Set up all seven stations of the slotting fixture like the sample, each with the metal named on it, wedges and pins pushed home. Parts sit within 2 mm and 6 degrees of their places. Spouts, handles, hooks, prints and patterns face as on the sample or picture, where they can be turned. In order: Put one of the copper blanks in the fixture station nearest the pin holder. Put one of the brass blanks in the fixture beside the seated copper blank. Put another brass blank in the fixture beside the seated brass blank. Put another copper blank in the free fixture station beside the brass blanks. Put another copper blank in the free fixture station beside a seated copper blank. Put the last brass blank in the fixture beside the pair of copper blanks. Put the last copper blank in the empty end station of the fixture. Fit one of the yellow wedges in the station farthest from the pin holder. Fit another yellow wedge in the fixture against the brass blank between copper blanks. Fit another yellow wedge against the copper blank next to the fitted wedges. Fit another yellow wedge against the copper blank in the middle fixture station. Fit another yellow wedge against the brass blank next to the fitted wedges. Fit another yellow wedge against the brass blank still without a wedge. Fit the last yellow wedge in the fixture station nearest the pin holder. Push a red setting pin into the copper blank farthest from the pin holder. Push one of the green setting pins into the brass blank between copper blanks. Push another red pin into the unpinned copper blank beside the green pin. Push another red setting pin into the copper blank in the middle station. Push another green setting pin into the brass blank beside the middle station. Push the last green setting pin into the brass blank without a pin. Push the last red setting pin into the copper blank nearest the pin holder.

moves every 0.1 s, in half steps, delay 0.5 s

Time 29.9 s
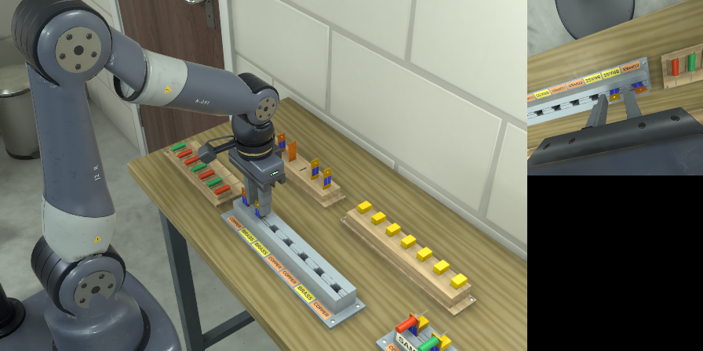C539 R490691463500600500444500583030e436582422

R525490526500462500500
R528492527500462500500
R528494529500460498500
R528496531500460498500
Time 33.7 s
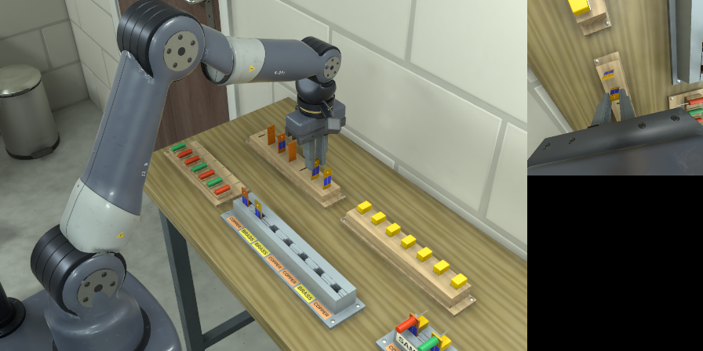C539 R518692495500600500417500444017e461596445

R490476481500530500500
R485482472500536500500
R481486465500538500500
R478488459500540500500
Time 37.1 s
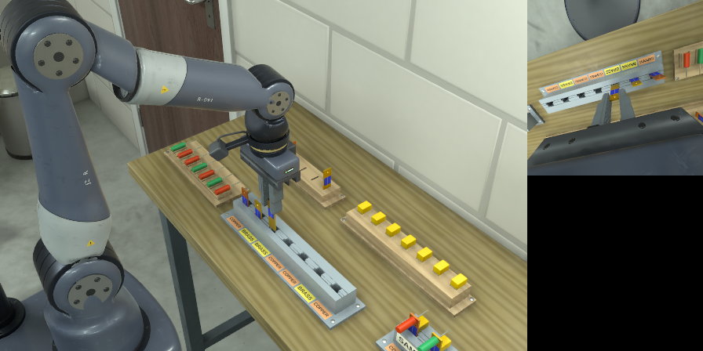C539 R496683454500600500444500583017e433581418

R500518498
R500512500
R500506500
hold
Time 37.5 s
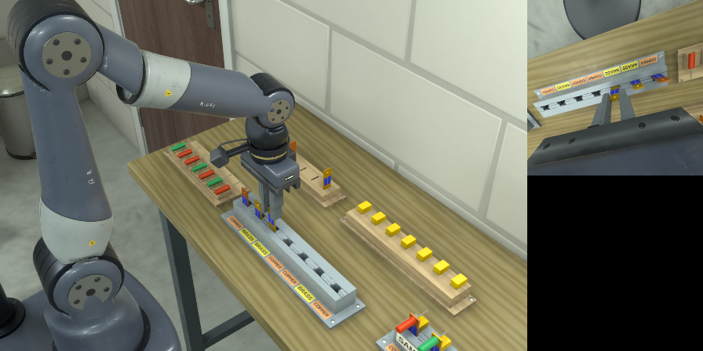C539 R496687454500600500444500583017e435582419

hold
R500500500500500500513
hold
hold
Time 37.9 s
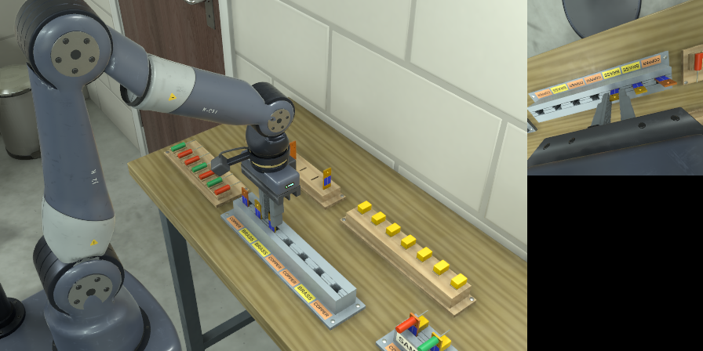C539 R496691454500600500444500583017e437582420

R500500498
R500492498
R500478498
R501468504500508500500
R500466512502520500500
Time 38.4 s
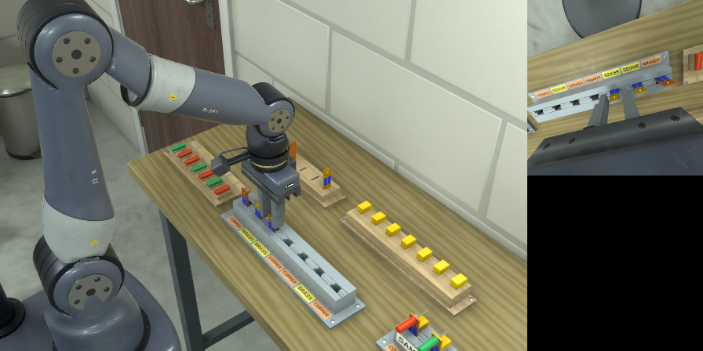C539 R496691454500600500444500583026e437582420

R499472527500530500500
R500478545500536500500
R501486561500538500500
R501490567500538500500
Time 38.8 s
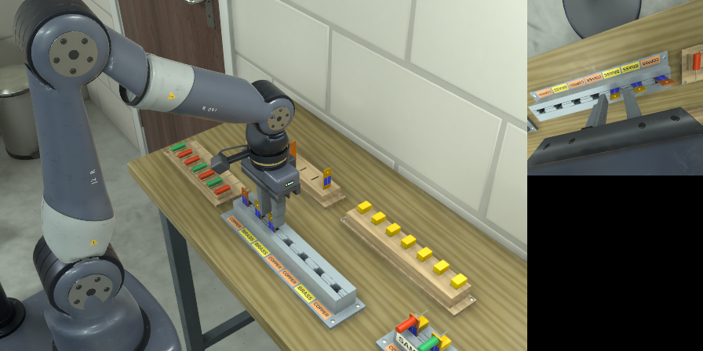C539 R496689454500600500444500583030e436582419

R502492573500540500500
R502494573502540500500
R501498571502538500500
R499500571502538502500
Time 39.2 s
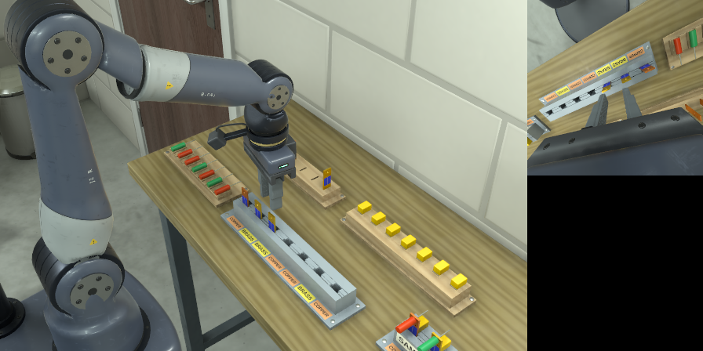C539 R496682460500600500462500592030e435582420

R499502571500540502500
R501502571500540500500
R501504571502538500500
R501504569502538500500
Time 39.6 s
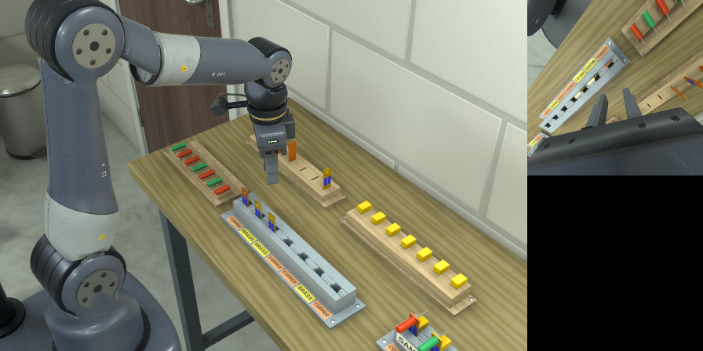C539 R496681476501600499491501600030e440583426

R501506571500540500500
R502508573500540500500
R499508571502538500500
R501508571502538500500
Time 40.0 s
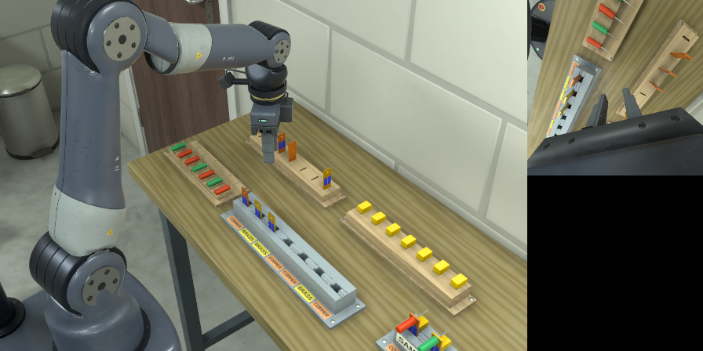C539 R496681492500600499520501598030e445586436

R500510565502540500500
R501512557500540500500
R500514543500536500500
R501516524502532500500
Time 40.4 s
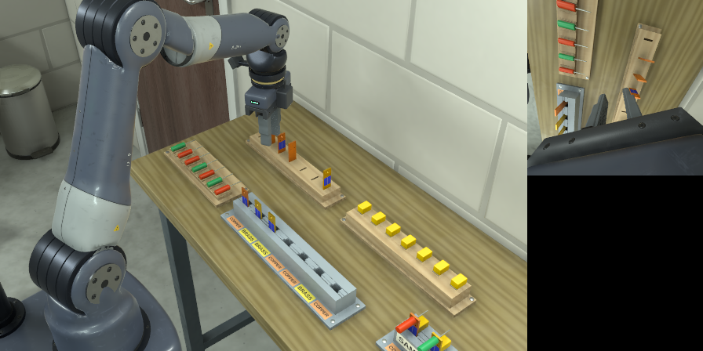C539 R496682508500600499548501588030e449591446

R500518512502524500500
R499518504502512500500
R500518498
R499514496500500500500
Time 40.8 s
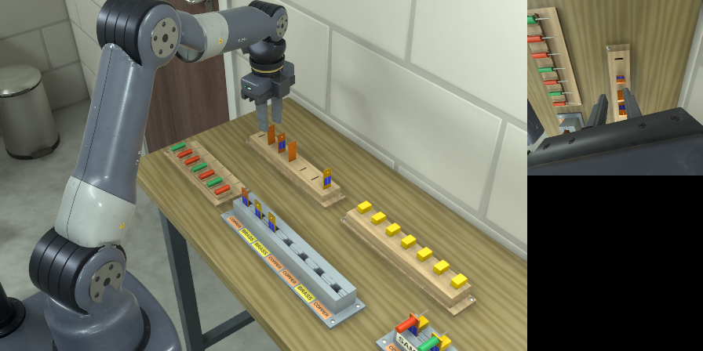C539 R496685522500600499572500570030e453598456

R500510498
R500504498
hold
hold
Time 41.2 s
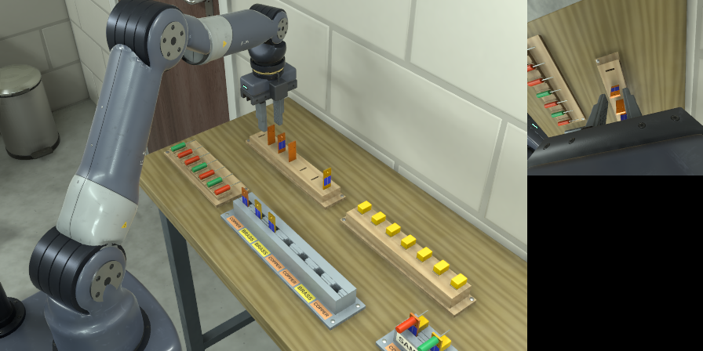C539 R496689526500600499582500557030e454601460

hold
hold
hold
hold
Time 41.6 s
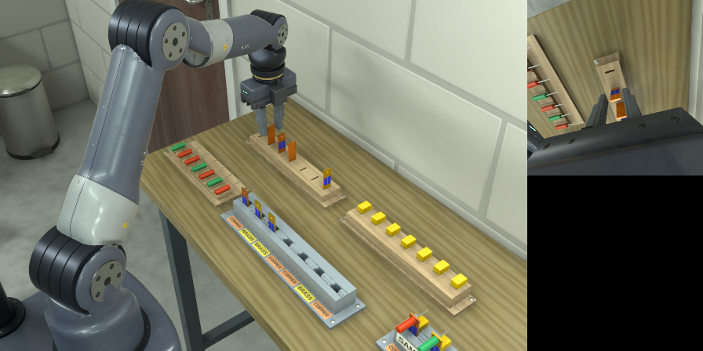C539 R496692527500600499583500556030e454601460

R499498496
hold
hold
R500498498
R500498498500500500470
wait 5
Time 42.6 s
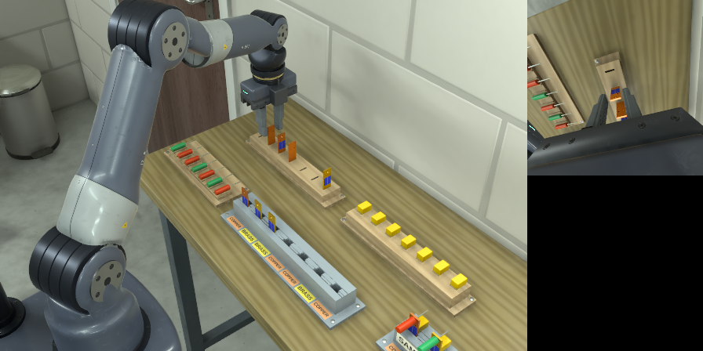C539 R496691526500600499583500556030e454601460

R500496498
R500484498
R500470498
R499458496
R499452496500498500500
R500448488500488500500
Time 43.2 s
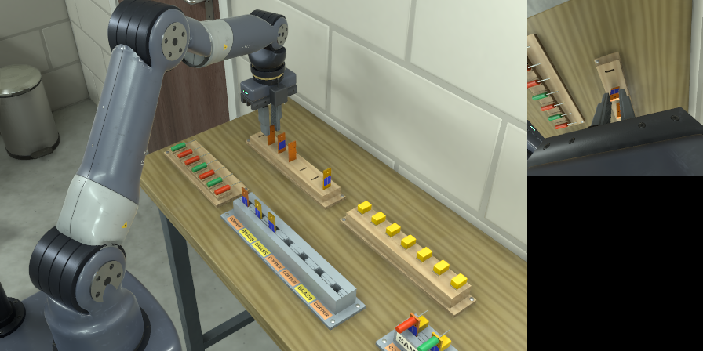C539 R496691526500600499583500556017e454601460

R501448475500474500500
R504452455500466500500
R502458436500462500500
R504466422500462500500
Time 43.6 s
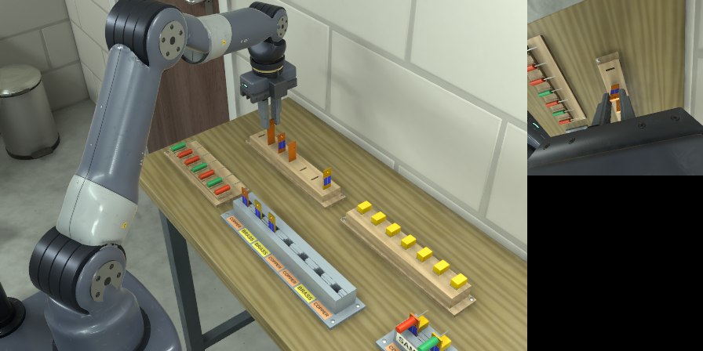C539 R496686526500600499583500556017e453600459

R504476416500460500500
R506486415500460500500
R504494416500462500500
R504498416500462500500
